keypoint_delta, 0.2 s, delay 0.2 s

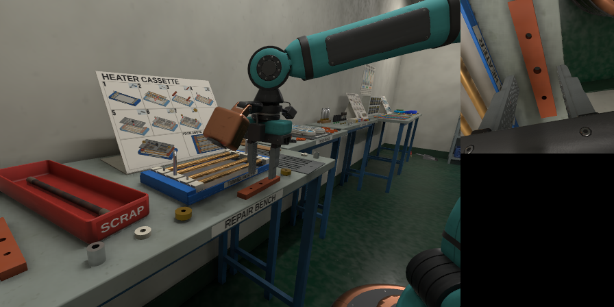R 81 172 516, 1 100 0, 78 0 -63, 44. Camera 217, 1 25 97, 100 -3 0

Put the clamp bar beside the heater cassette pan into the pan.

R501532500499499499499499499
